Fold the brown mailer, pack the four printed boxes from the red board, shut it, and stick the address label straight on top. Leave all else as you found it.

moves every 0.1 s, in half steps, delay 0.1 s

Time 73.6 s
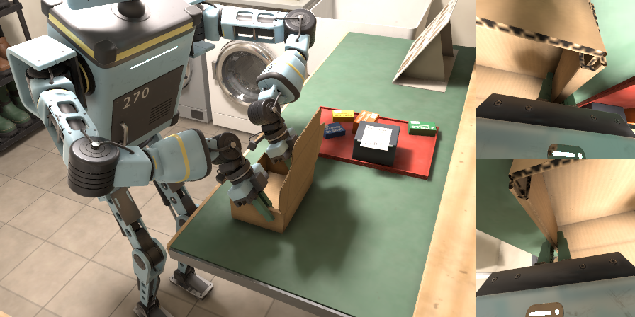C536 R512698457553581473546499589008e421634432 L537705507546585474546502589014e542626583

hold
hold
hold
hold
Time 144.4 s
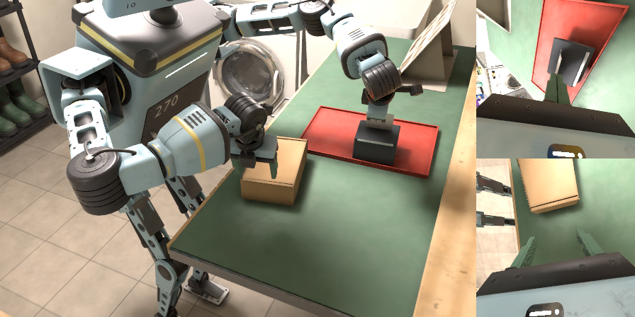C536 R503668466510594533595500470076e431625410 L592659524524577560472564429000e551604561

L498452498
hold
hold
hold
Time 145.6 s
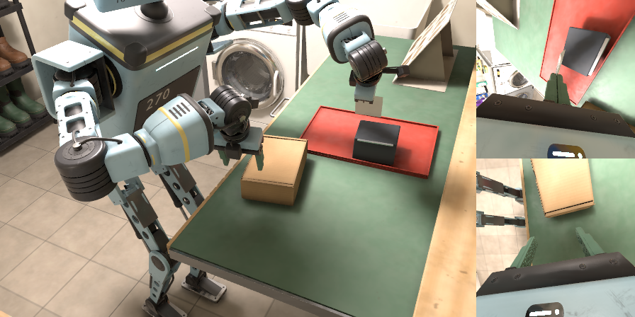C536 R490668481511594532595499468076e420625423 L580655538525577559471564429000e541601573

B488505498
hold
hold
hold
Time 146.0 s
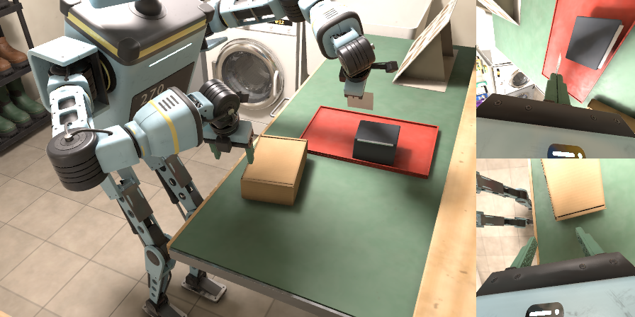C536 R491669480511594532595500468076e418625426 L581656537525576560470564429000e539601575

hold
hold
hold
hold
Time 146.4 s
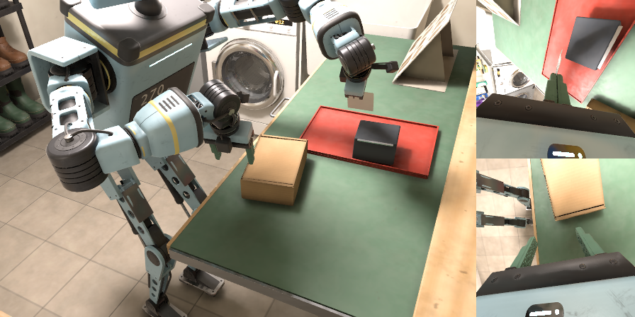C536 R490668481511594532595500468076e418625426 L580655537525577559471564429000e539601575

L467504486500522498500
L432508476502544496500
L419510470503554494500
L419512466503554494500
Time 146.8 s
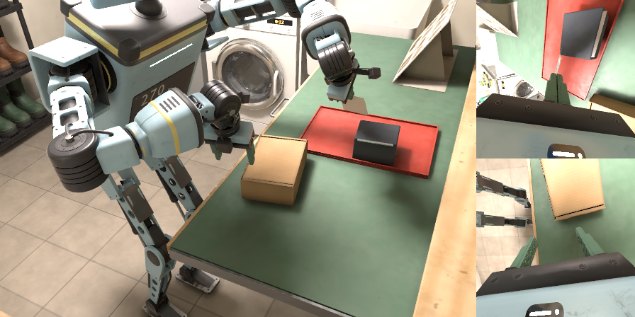C536 R490668481511594532595500468076e418625426 L568657533542575551454566441000e539597578

L422512465502554496500e490476499
L420514464502556496500e486478486
L418514464502554496500e486482484
L414516464502554496500e485490476
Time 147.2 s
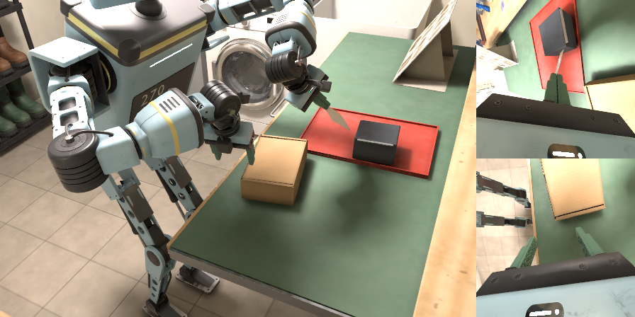C536 R490668481511594532595500468076e418625426 L548660524564572527435570469000e536592576

L416516462502554496500e485490476
R502500496 L416518462502554496500e481492470
R523500473 L414518462502554496500e480492467
R549502443 L412518461502554496500e474496461
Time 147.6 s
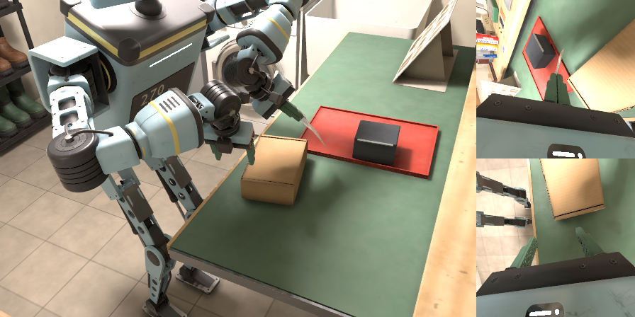C536 R494668476511594532595500468076e418624426 L529664515573569499431573499000e532590569

R559504430 L414518462502554496500e476498463
R559500430 L418516464500552496500e472498462
R537500456500500500500 L446512480500534498500
R514500484 L479506493
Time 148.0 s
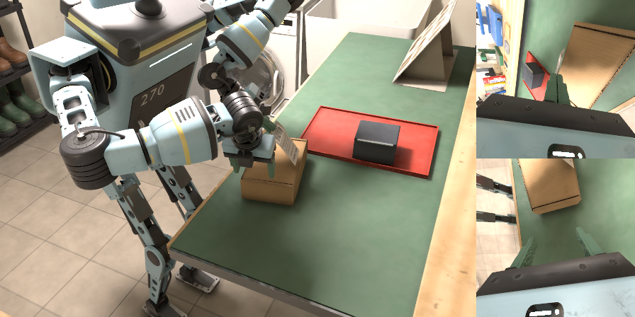C536 R503669465511594533595501468076e424625428 L514667509571567478436574520000e527590562

hold
hold
hold
hold
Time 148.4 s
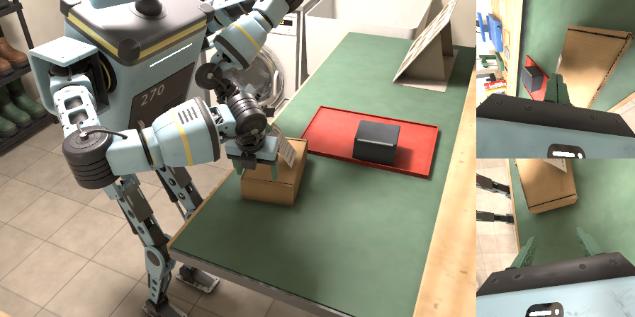C536 R504668465511594533595500468076e424625428 L514667509571567478436574520000e527590562

hold
hold
L502500498
hold
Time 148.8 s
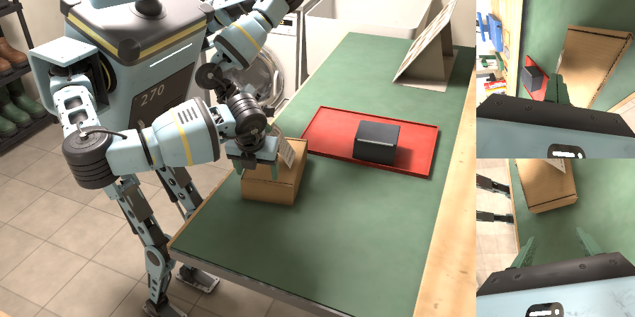C536 R504668465511594533595500468076e424625428 L515667509571567478436574520000e527590562

hold
hold
L494516499499498494500
R503502506500500502483 L488530499497498488500
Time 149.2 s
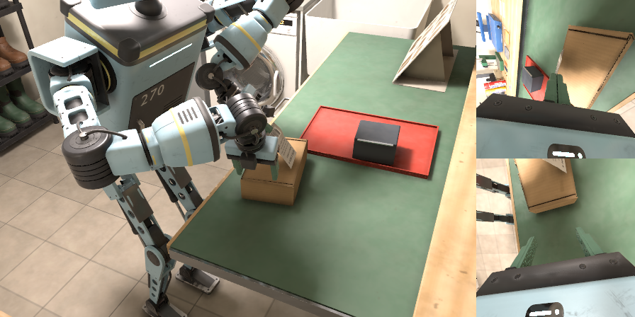C536 R504668465511594533595500468076e424625428 L514668509572566478437575519000e526591560

R523512531495498507500 L484536498497498490500
R541522559488498513473 L484538500497498494500
R552526575486496514500 L483540506498500496500
R552526575488496515481e593492561 L483538506498500496500
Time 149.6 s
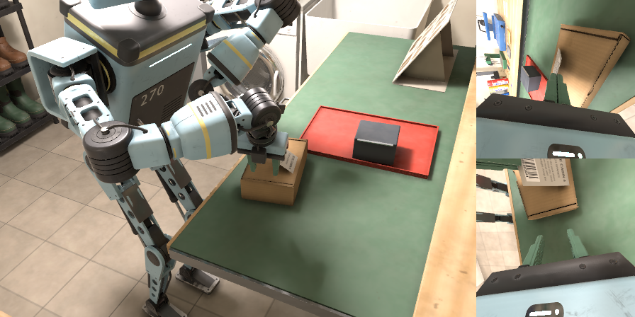C536 R511672475502596527595506470042e438625435 L511677509576561477442579518000e522598552

R550526574488498517500 L483538504
R548524572488498515484 L485538504498500498500
R546528572486496514500 L489538505500500498500
R538532569486496512500 L492532503
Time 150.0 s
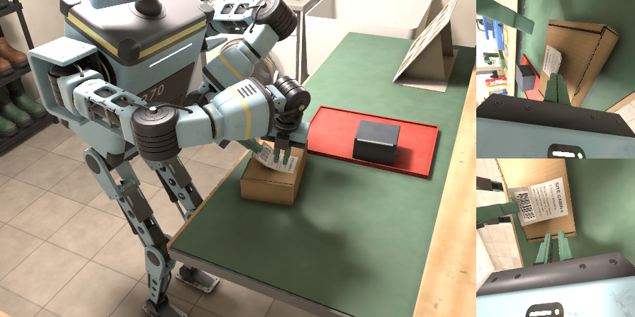C536 R522678491490598518595515471012e457625452 L508685510577559477443581517000e519605547

R521534559487496509500 L494518501
R503536545487498505500
R496538534488498503500e519506530 L498504500
R497538526490498503500
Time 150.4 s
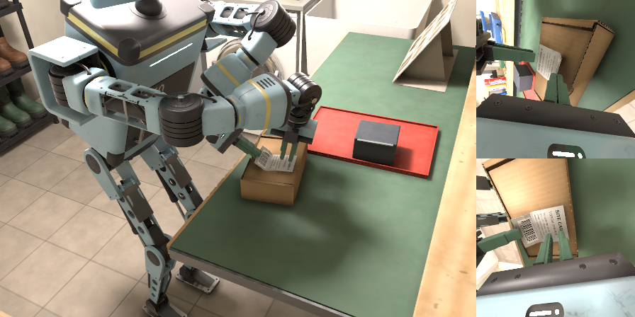C536 R524686502484598508594518472012e465627464 L507687510578559477444581517000e519607546

R498532516
R499524506
R500512500
R498508500 L500502500
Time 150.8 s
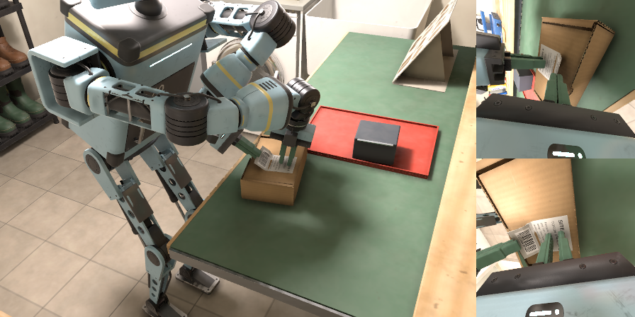C536 R524691504483598505594517471012e466629466 L507687510578558477444581516000e519607546

hold
hold
L498498500500502500512
L496494502500502500515
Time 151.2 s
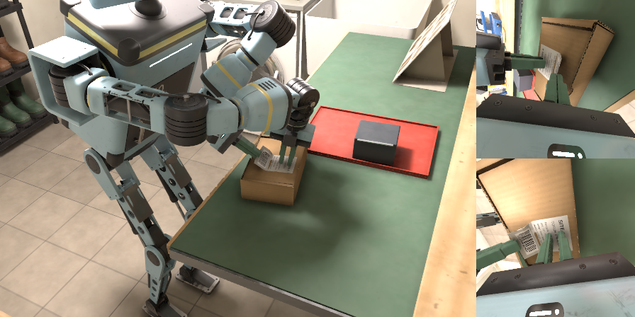C536 R524691504484599506594517471012e466629466 L507688510578558477444581517008e519607546

L481490506e493490495
R500510500498500498506 L462488512502500502500e485494488
R498510500495500489500 L456484513503500506500e485496490
R498512500494500479511 L454482513505500513500e498490500
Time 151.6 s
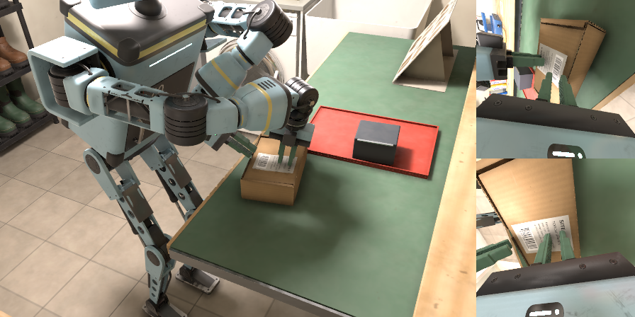C536 R524691504488599504595513471018e465628464 L500685512576560477442580518015e516606544

R496512502495500477500 L456476513506500519500
R492512501494500481521 L460476513507500523500
R486510502497500490500 L477484507
R486510502498500496529 L494494501
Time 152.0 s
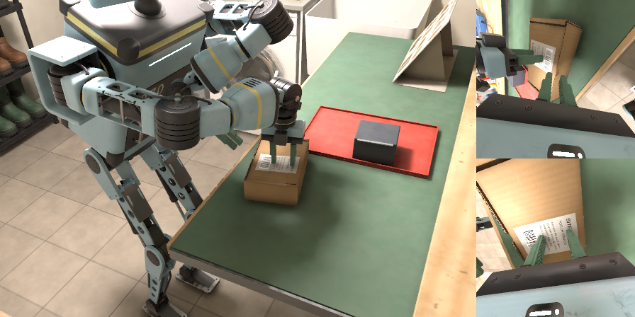C536 R522692505503600500596498471049e461627458 L492680514568570480433571521015e518604546

R484510502
R481510504500500500529
R477510505500500498500
R475512505498500498500
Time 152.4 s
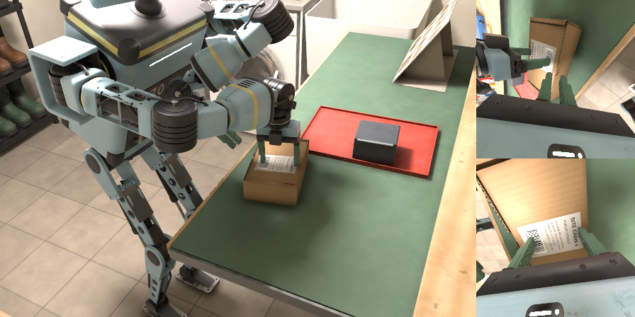C536 R518692506504600500595496471091e460627456 L492680514568570480433571521015e518604546

R486512502496500496500 L500500500
R494514501496498496500 L500500500500500502500
R496514500
hold
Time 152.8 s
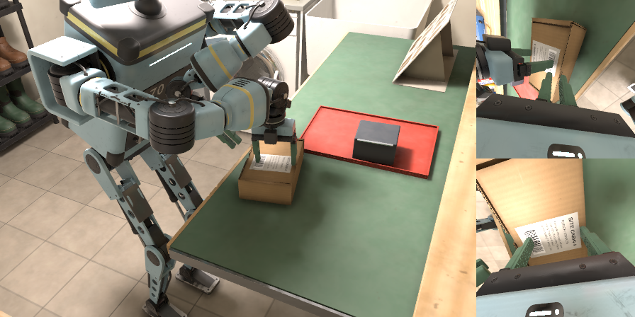C536 R518691506506600499595494471091e459626456 L492680514567571479432570521015e518604546

R496514500498500498500
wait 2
R496476496500500500500
R495440491502500500500e491462487
R491422471506500499500
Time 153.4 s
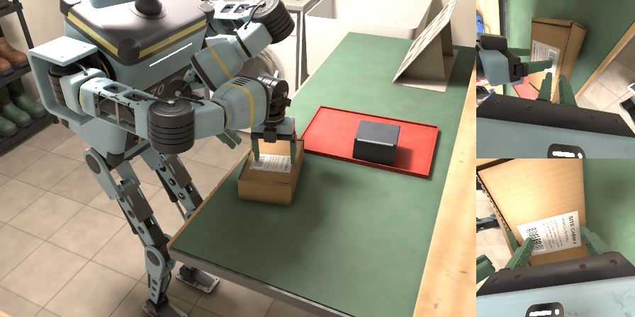C536 R517683505505600500596495471092e458623454 L492680514567571479432570521015e518604546

R479434453512500499500
R473444440516500498500
R468452434516498498500 L502496504500500500523
R468456434518498500500 L511468527503498506500e515456528
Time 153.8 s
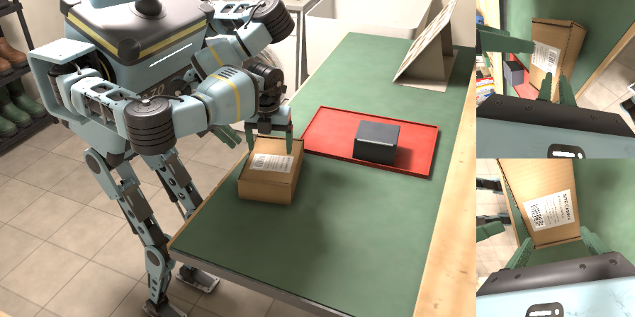C536 R511672493507599510596496471092e447619442 L492680515567571479432570521015e519603547

R468454434518500500500e463498469 L522438551505498513540e531418564
R469454436518500500500e437492456 L527426564504500515531e544422586
R471458438518500498500 L525430561504500515500
R480476461 L514456536
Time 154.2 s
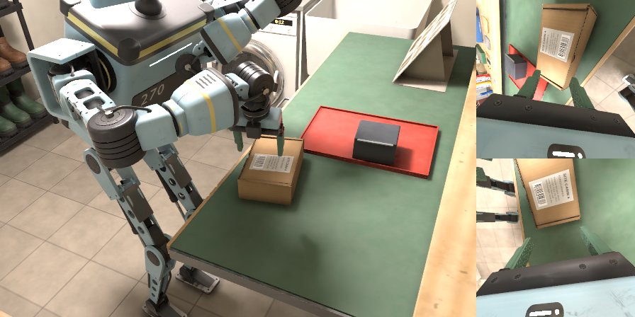C536 R504661478508597525596500471092e432618432 L497664528559578482425562522060e527588564

R493492487 L505484511
L502500502
hold
R500500500500500500500
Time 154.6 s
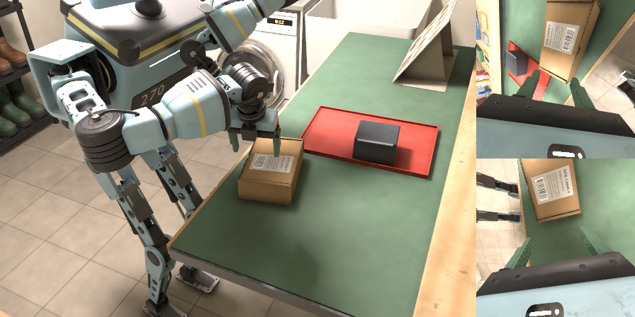C536 R504661478507597525596500471092e431618432 L497663528559579482425562523060e528587566

hold
R500500500
hold
hold
hold
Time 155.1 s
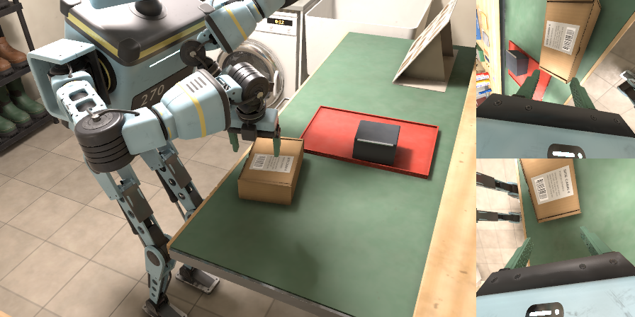C536 R504661478508597525596500471092e431618432 L497663528559579482425562522060e528587566

hold
hold
hold
hold
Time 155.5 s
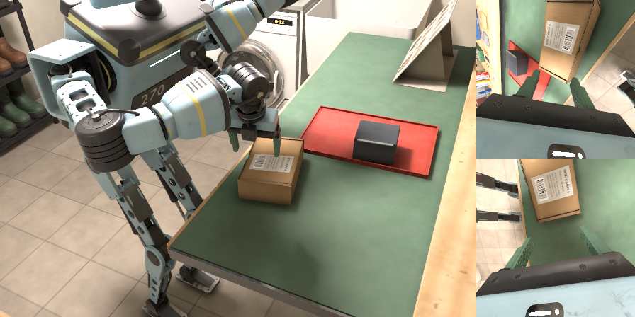C536 R504661478508597525596500471092e431618432 L497663528559579482425562522060e528587566

done
